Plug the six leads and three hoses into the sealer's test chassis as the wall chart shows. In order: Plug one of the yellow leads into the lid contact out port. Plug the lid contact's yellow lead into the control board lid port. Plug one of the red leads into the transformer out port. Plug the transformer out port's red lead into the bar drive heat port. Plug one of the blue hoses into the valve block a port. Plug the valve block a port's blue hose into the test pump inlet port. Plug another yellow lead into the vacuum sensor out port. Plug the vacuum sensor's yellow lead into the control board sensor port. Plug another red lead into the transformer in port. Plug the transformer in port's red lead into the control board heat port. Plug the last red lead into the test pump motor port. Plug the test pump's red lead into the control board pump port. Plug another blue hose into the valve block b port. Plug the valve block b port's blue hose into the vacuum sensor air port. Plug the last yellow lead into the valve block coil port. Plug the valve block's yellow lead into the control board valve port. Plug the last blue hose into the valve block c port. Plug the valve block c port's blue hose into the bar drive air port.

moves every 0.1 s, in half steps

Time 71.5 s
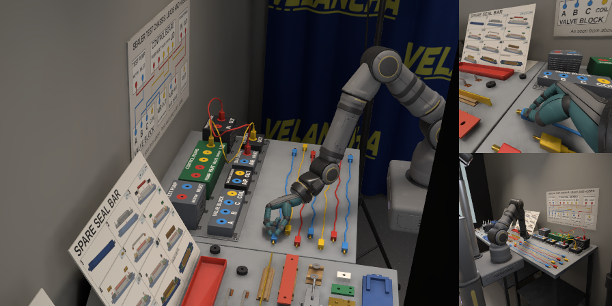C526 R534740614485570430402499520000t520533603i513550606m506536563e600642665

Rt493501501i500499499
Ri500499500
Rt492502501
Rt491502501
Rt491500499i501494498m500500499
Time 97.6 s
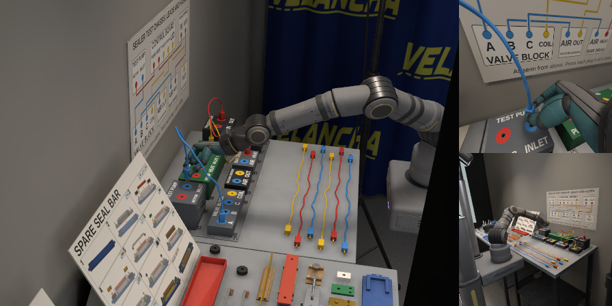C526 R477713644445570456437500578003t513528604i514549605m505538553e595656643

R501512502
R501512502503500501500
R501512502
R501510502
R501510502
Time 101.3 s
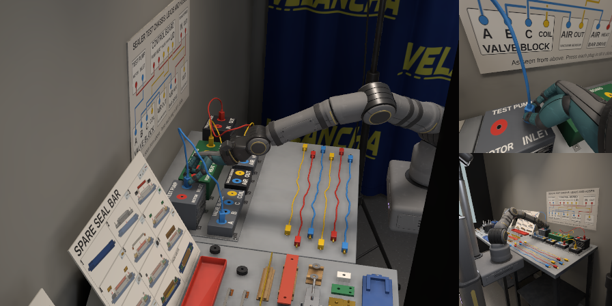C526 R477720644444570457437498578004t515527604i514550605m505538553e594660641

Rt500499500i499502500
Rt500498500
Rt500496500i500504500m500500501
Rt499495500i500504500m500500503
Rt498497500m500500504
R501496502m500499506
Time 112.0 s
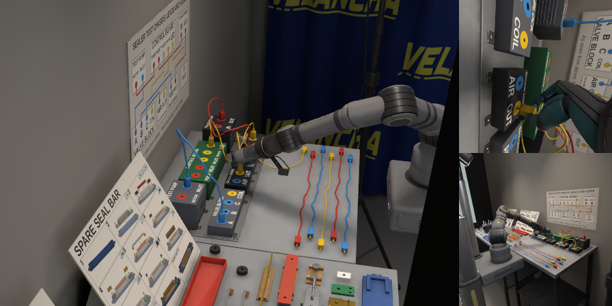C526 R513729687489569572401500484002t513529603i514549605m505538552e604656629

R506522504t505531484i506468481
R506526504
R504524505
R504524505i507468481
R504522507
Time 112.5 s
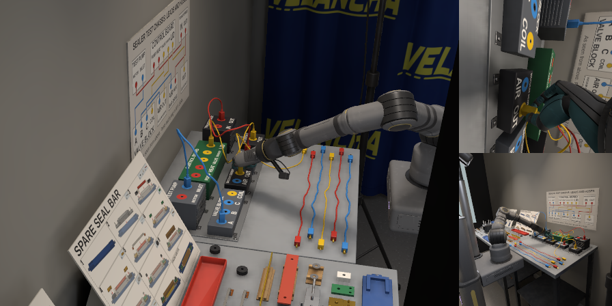C526 R513732687488569572401499484002t511529603i513550605m505538552e604658627

R505516509
R506514504
hold
hold
R504512505t509530484
hold
R502512506
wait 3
R499506504
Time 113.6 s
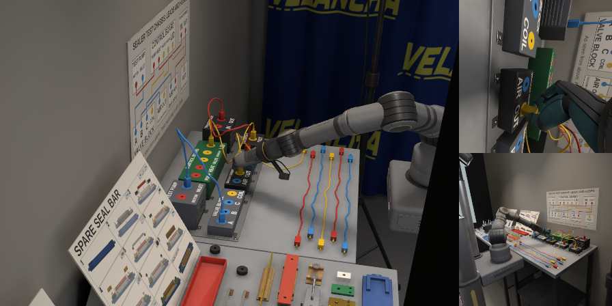C526 R514732687488569572401499484002t511529603i513550605m505538552e604659627

R497502503t507523490i505475488
R497498503t502508497i501491497
R497498503t499500500i500501500
Rt500499500i500502500
Rt500499500i500502500
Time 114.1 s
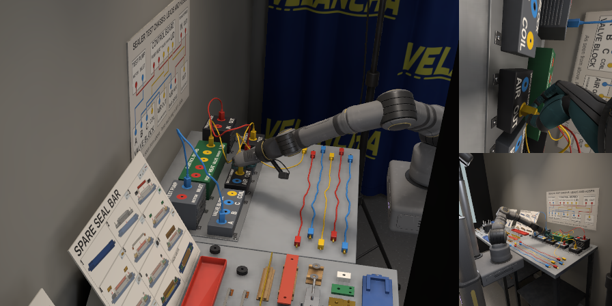C526 R513732687489569572401500485006t511526604i513551605m505538552e604658628

Rt500499500i500502500
Rt500497500i500504500m500500501
Rt501496500m500497503
Rm500497505
R500498500t502498501i500502500m500500506
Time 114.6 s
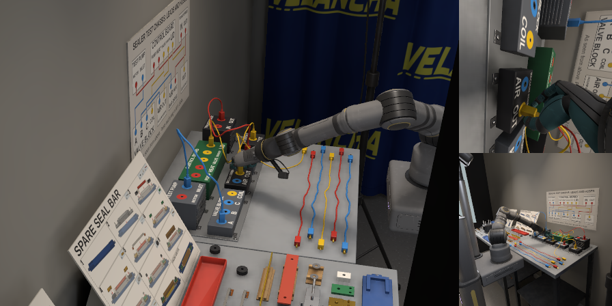C526 R513732687489569572401500485011t512522604i513556605m505535556e604658628

R501494496m500501506
R503488489m500502504
R505476477m500500502
R508462466m500500502
R513446462500502500500
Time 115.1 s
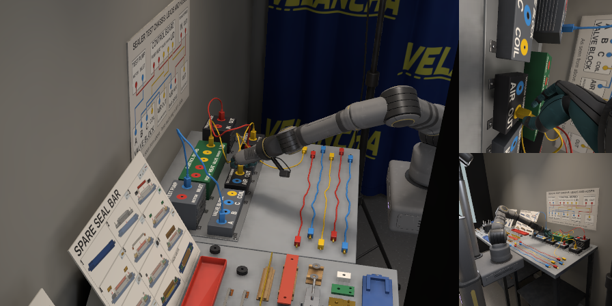C526 R514728683489569572401500484012t513522605i513557605m506537561e606656627

R521434468500504500500
R534432495500508500500
R550436524500510500500
R565456559500512500500
R578478584498514501500
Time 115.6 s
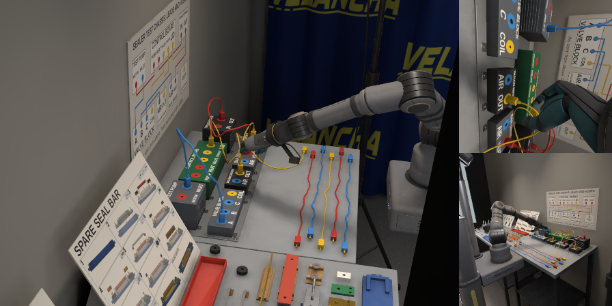C526 R522717685492569572401499489012t513522605i513557605m506537562e614646628

R588498602497516499500
R590510610497516499500
R593518611499516498500
R593520613500516500500
R594522615500516500500
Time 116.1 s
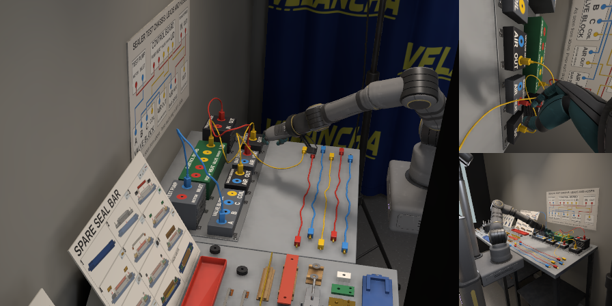C526 R539719705499569572400500499012t513522605i513557605m506537562e616644629

R594522617500516500500
R596524616499518498500e463516516
R594526615497518499500
R589532608497520499500
R580540598498520501500
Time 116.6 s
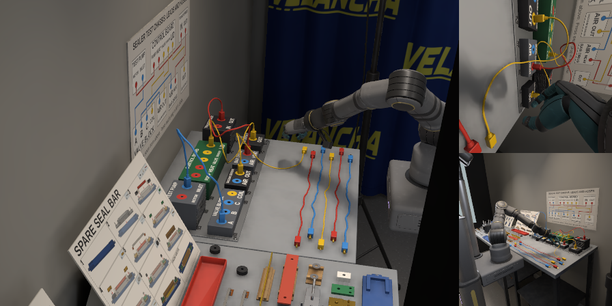C526 R557724726508570571401500511012t513522605i513557605m506537562e609647632

R566546582500520500500
R552550565500520500500
R536542547500516500500
R524532530498512501500
R514520518
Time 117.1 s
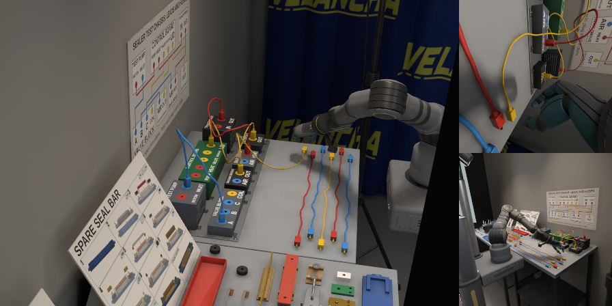C526 R566732737515570569402500521012t513522605i513557605m506537562e600655636

hold
R502506506500502500500
hold
hold
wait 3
R503506510t500503499i500498499
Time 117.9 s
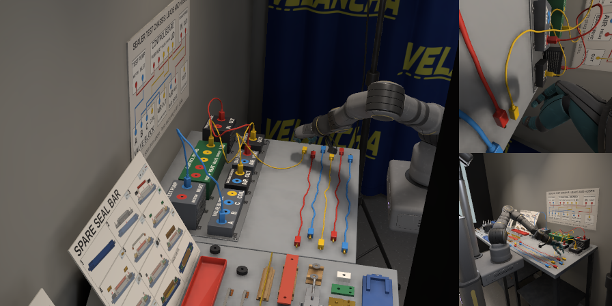C526 R566733737516570569403500523012t513522605i513557605m506537562e599656637

R506512519t501509498i501493498m500500499
R509522533t500504499i500498499m499500500
R510528543t501509498i501492498m500500499
R510534543t501514496i502487496m500500497
R507534535t501514495i502486495
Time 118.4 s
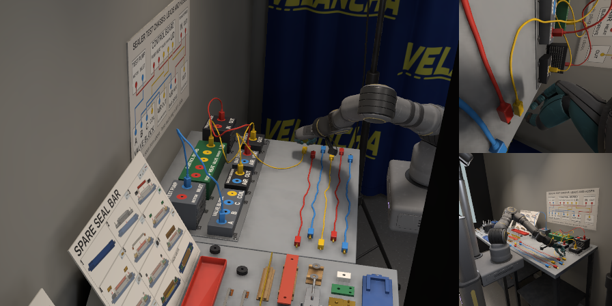C526 R568737743516570569403500523000t514532602i514548603m505537561e594660641

R504534524t499491502i498508502m500500502
R496528514m500500502
R490520507
R484520501497500499500t500493501i499510503m500500501
R481508493i500503501
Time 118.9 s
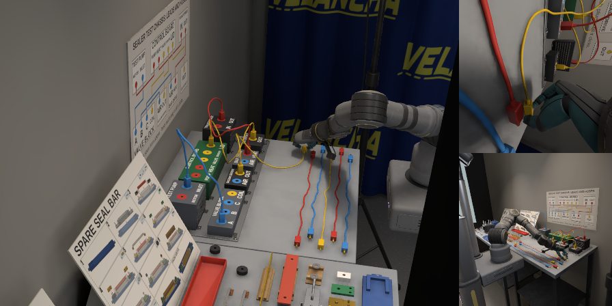C526 R567742746516571569403500523010t513524604i513555605m505537562e591665644

R484502482t500499500i500500501
R488498476i500499500e510500478
R492496475
R494492483
R496490489
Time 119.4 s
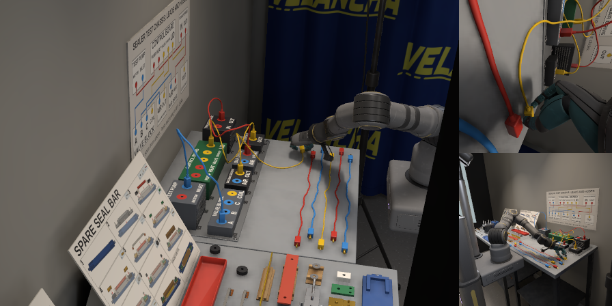C526 R565742742516571569403500523011t513522604i513556605m505537562e592664641

hold
hold
hold
hold
hold
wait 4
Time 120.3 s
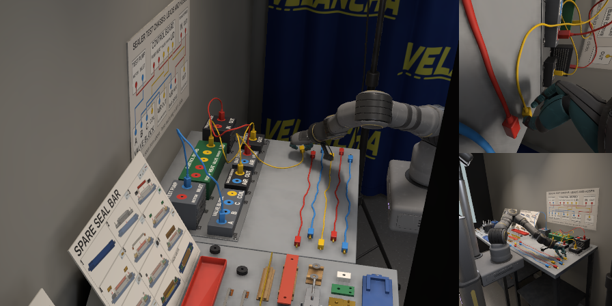C526 R564741741516571569403500523011t513522604i513556605m505537562e593663640

R501500502500496500500i500501500
R501502502500492500500
R503504503498482501500
R506506504496476499500
R509506508496470499500
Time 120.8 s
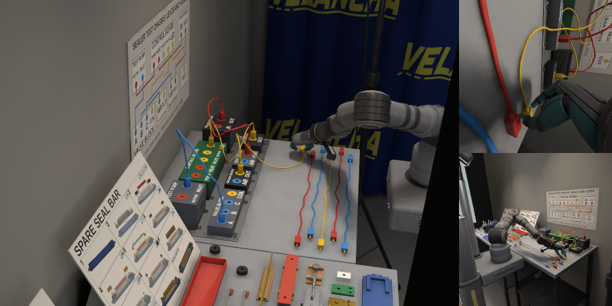C526 R565741742510571569401500514012t513522604i513557605m505537562e592664641

R509506508496466499500t500502500i500497500
R507506508496470501500t500504500i500495500
R504504505496478501500i500495500
Rt500504500i500495500
R503502501498494501500t500503500i500495500
